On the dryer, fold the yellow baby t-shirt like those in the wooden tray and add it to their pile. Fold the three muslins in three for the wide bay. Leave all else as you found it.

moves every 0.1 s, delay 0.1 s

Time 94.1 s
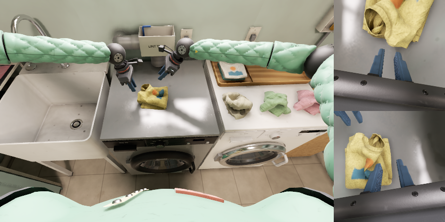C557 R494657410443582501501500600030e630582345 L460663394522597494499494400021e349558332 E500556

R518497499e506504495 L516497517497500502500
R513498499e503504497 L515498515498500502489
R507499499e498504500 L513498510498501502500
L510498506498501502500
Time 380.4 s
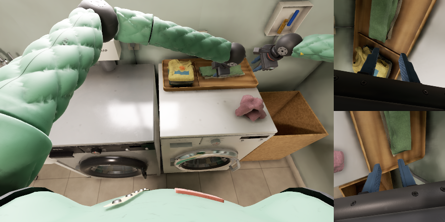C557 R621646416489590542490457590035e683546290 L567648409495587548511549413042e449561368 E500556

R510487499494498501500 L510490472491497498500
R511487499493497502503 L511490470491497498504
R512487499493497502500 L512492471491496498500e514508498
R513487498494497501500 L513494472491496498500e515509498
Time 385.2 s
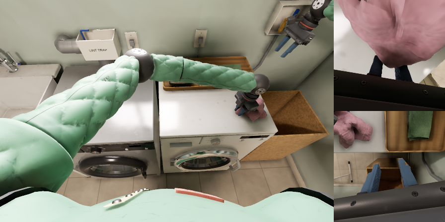C557 R642626416474596495475498597038e679540296 L597680364499600500530500405022e474594356 E500556

hold
L499498499
hold
hold
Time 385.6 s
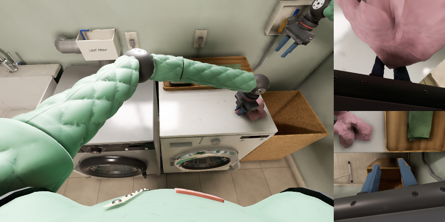C557 R642626416474596495475498597038e679540296 L597680364499600500530500405017e474594356 E500556

hold
L499498499500500499491
L499498499500500499491
L499499499500500500495
hold
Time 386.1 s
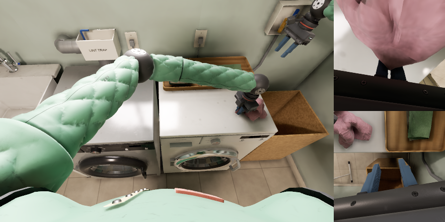C557 R642626416474596495475498597038e679540296 L597680364500600500530499405002e474594356 E500556

hold
hold
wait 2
L499495499
L499491499
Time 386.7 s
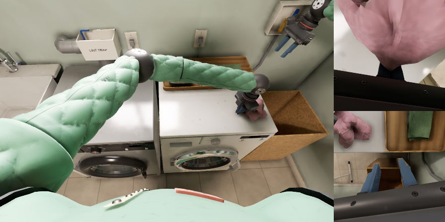C557 R642626416474596495475498597038e679540296 L597680364500600500530500405002e474594356 E500556

L498485499
L498479499
L498472499
L499468498e504486503
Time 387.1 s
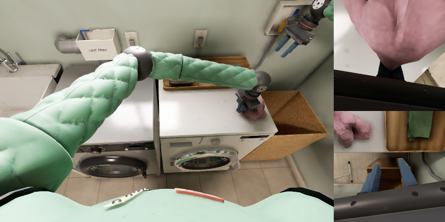C557 R642626416474596495475498597038e679540296 L597673364500600500530500405002e473590358 E500556

L498465499e504484504
L498463499e503483504
L498463499
L498461499
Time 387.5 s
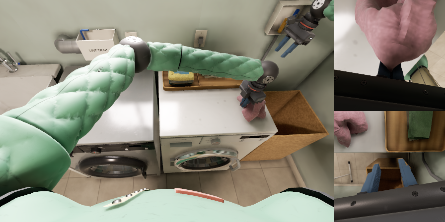C557 R642626416474596495475498597038e679540296 L597661364500600500530500405002e472584360 E500556

L497464499
L497464499500499500500
L496465498499496499500
L495465499498493498500e498487503
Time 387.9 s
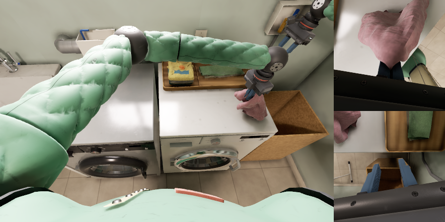C557 R642626416474596495475498597038e679540296 L596645364500600499531499405002e469576363 E500556

L493463499498491498500e495488503
L490460500498491498500e494490503
L488458500497490498500e490491503
L486458500497491498500e489487504
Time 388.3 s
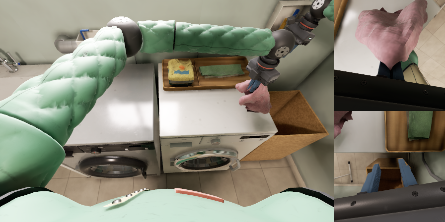C557 R642626416474596495475498597038e679540296 L594632364503600497542496409002e465571364 E500556

L484459500497491498500
L483459500497491497500
R499498499 L482460500497491497500
L480463501498490498500
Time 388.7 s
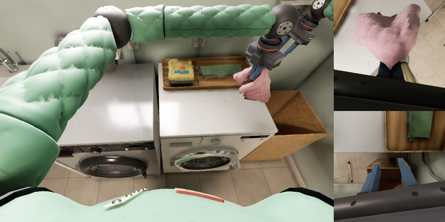C557 R642626416474596495475498597038e679540296 L587613365508599493554490417002e455564367 E500556

L479466501497490498500
R498497498 L479470501497491498500
R495497497499499503500 L478476500497491498500e482496501
R491496497498498506500 L478481500497490498500e481497501
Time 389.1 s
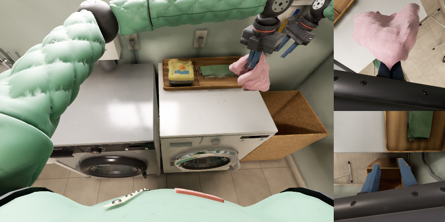C557 R642626416474596495475498597038e679540296 L580601366511599491564486424002e448561368 E500556

R485495496497498508500 L476485501496489498500
R480495495496498508500 L474489500495487499500
R475493495496499509500e491503516 L470489501494486499500
R470493494496499509500 L467490500493486499500
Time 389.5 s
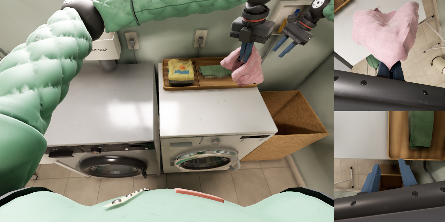C557 R637625415465593491473499596038e679541297 L571595366515598488574481436002e437560368 E500556

R466491493496498508500 L463490501493486499500
R463491492496498508500 L462490500494486500500
R460490492497498509500 L459490501494486500500
R460491492497499509500e491505515 L459492500494487499500
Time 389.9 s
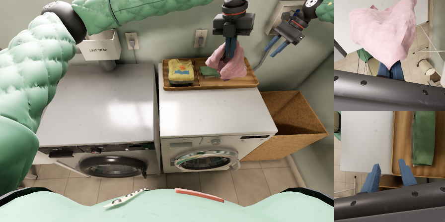C557 R622622412453587484471502596038e678542300 L555591367520596482587474457002e418563366 E500556

R458491491496498509500e489504518 L456492502493486499500
R458491492496498508500e488506520 L456493502493486499500
R458492492496498508500e489507517 L455493502494486500500
R460492492497499508500e489507517 L456493501494486500500e462503487
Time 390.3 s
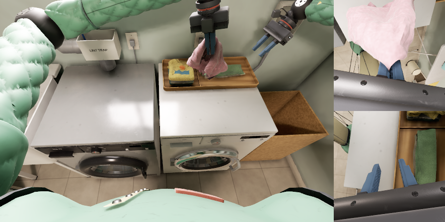C557 R605619409443579478468503595038e676543304 L537589369525594478593470478002e399566361 E500556

R462492492497499509500e489508518 L456494501494486499500e461504485
R464492492496498509500e488508518 L458494501494486499500e463504484
R465493492496498509500 L460496502494486499500
R465493493496499508500 L461496502493486499500
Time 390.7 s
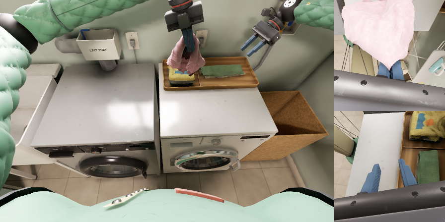C557 R590616407434570473465503594038e674545308 L520586370531592476595468500002e381566354 E500556

R464494493497499508500 L464497502493487499500
R461494492497498509500e485510521 L465497502493486500500
R461494492497498509500 L467498501493487500500
R459493492496499508500 L466499501492488501500
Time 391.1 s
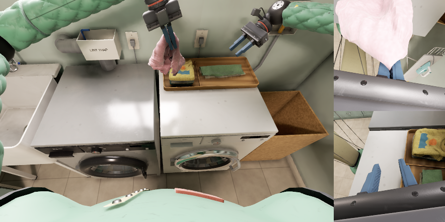C557 R575614404427561468463503593038e671547312 L505585371537589473592468522002e367568346 E500556

R458493491496499508500 L466500502491489501500
R457493491497498509500e484511520 L466500502491489501500
R457494491497498509500e482512522 L465501502491489501500e477501482
R458493492496499508500e482513521 L466502502492489501500
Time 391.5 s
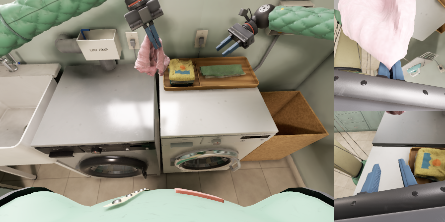C557 R560613401422551464461503592038e668550316 L494586372540586469588473538002e359569340 E500556

R458493492496499508500e481515521 L467502502492489501500
R459495491496498509500e480517521 L468504502491489501500
R460494492497498509500e479515522 L469503503491489501500
R462495492497499508500 L471503502492489501500
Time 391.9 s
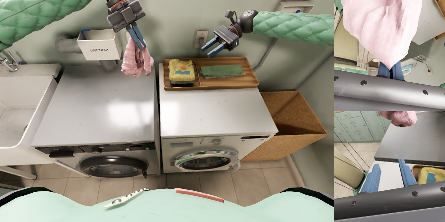C557 R541611398417538459457503590038e662557324 L478589374545582465580481557002e347570329 E500556

R463494493496499508500 L474502502492489501500
R465493493496498509500 L477501501491489501500
R468495493497498509500e479520517 L481503500491489501500
R471495493497499509500e480517516 L485502501491488501500
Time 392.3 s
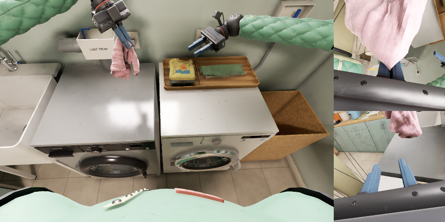C557 R526608396414526456455503589038e656562329 L469588375549578462570490570002e340569322 E500556

R474494494496499509500 L490500500492488501500
R478496494496498508500 L494500499492490501500
R482494496497498508500 L498497499495494500500
R486496496497499509500 L500498499498497500500
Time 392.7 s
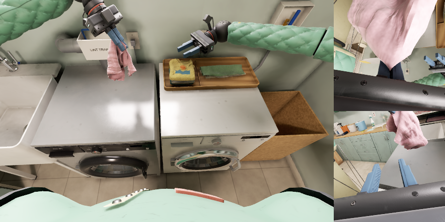C557 R516607394413513453452502588038e651569333 L464590376554575461558500581002e338569318 E500556

R491496496496499509500
R495496497496499508500
R498497498498499505500
hold
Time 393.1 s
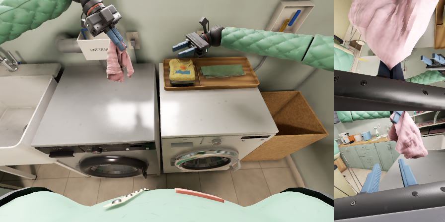C557 R512606393413501451451501587038e649575334 L464590376555574462557500582002e337569318 E500556

hold
hold
hold
L502499499
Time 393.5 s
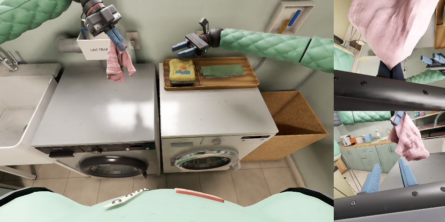C557 R512606393413500451451500587038e649575334 L464590376555574462557500582002e337569318 E500556

L503499499
R502499498
hold
hold
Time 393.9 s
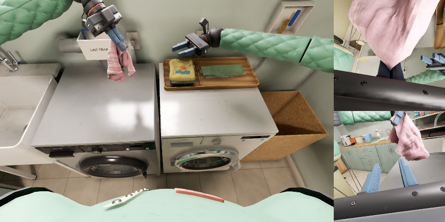C557 R512606393413500451451500587038e649575334 L465590376555574462557500582002e338569318 E500556

R500498499
hold
hold
hold
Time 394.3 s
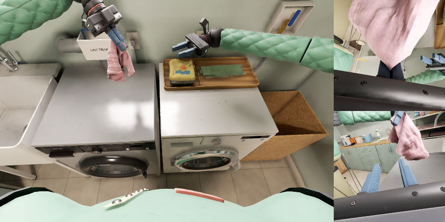C557 R512606393413500451451500587038e649575334 L465590376555574462557500582002e338569318 E500556

hold
hold
hold
hold
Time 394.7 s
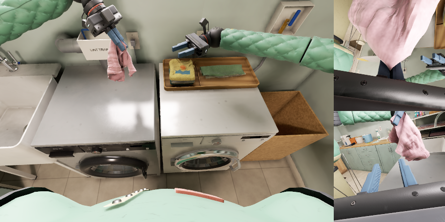C557 R512606393413500451451500587038e649575334 L465590376555574462557500582002e338569318 E500556

hold
hold
hold
hold
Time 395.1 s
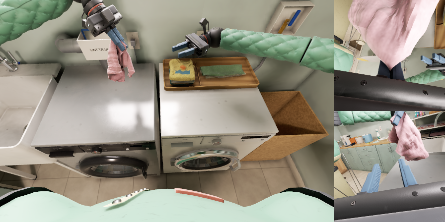C557 R512606393413500451451500587038e649575334 L465590376555574462557500582002e338569318 E500556

hold
hold
hold
hold
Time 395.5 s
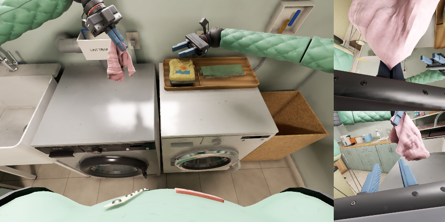C557 R512606393413500451451500587038e649575334 L465590376555574462557500582002e338569318 E500556

hold
hold
hold
hold
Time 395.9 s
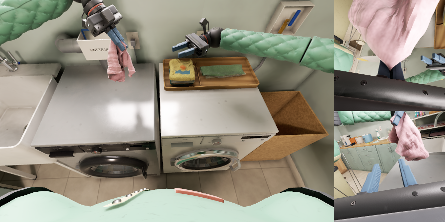C557 R512606393413500451451500587038e649575334 L465590376555574462557500582002e338569318 E500556

hold
hold
R500499498500502501500 L503497498500498500500
R499499498501505502500 L505495498500495500500
R498499497501506502500 L506493497500494500500
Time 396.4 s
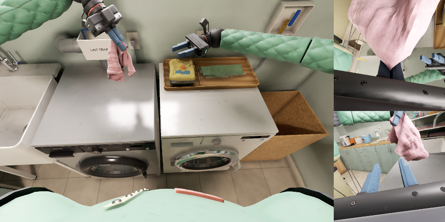C557 R512606393412499452452500588038e649575333 L465590376555574462556500583002e338569318 E500556

R496499495501506502500e500506498 L506492497500493500500
R495500494500506502500e500506498 L507493498500492500500
R494501493500506502500 L507493498500492500500
R493502491501506502500 L507493498500491500500
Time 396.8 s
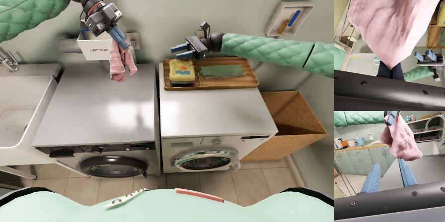C557 R510607392408497460460498592038e652577331 L468588375559574468547500588002e337568317 E500556

R491502491501506502500 L507491498501491500500
R491502489500506502500 L508491497501491500500
R490502489500506502500 L508491497500490500500
R490502488501506502500 L509492497500490500500
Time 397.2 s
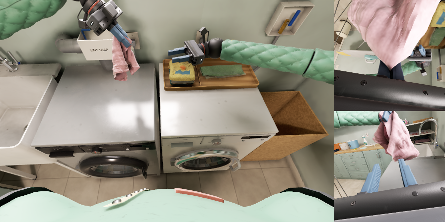C557 R505608388405495469469496595038e654582327 L471584375563574478533500594002e335567315 E500556

R490503488501506502500 L509491497500490500500
R490503487501506502500 L509491497500490500500
R489503486501506502500 L509491498500490500500
R488502487501506502500e498511498 L509491498500489500500
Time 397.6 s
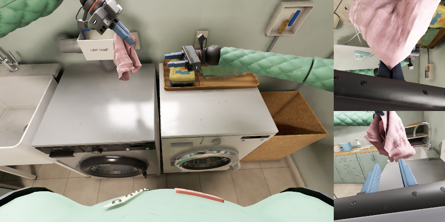C557 R501610383403492477478494597038e656587324 L475581374565574487520500598002e334565315 E500556

R489503488500506502500 L508491497500489500500
R489503487500506502500 L508491497500490500500
R490503488500506502500 L508491497501490500500
R490503488501506502500 L509491497501490500500e501493503
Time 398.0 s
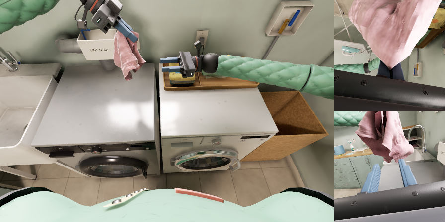C557 R496611378402490486487493599038e656592321 L478578374567575497505500600002e334562315 E500556

R491503488501506502500 L509491497500490499500
R491501489501506502500 L508491497500491500500
R492502490501506502500 L508492497500491500500
R492501491500506502500 L508492498500491500500
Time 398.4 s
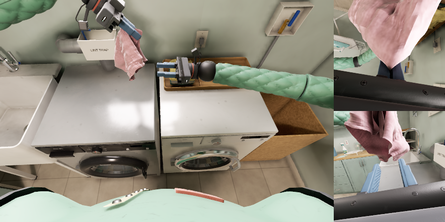C557 R492613374401487494495491600038e656599318 L481575373567574506491500600002e334559315 E500556

R494502492500506502500 L508492498500492500500e505493507
R495500494501506502500 L508493498500492500500e501478504
R496500495501506502500e496512497 L507493497500493500500e501463502
Re496512496 L509494495e503454502
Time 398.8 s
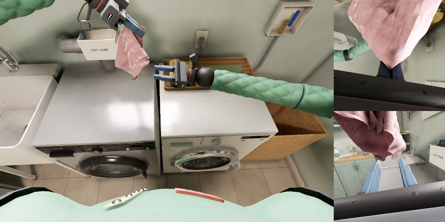C557 R489614372401485503504491599038e655606314 L484573373566574513480500598002e334550315 E500556

R500499497500502501500 L511496494e506451504
R501499499500502501500 L510497496e508449503
R500499499500502501500 L505498498500499501500e508450500
R500499499500502500500 L500498500500498501500e507451496
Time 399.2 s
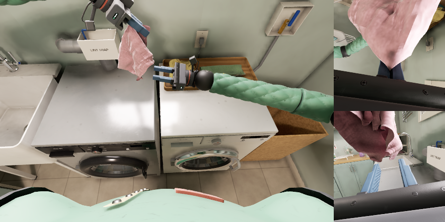C557 R489614372402483506507491599038e655609312 L487572372565574514479500598002e335528315 E500556

R500499499501502500500 L495497501500496500500e507450492
L492496502500496500500e506459491
R500498498500501501500 Le504478496
hold
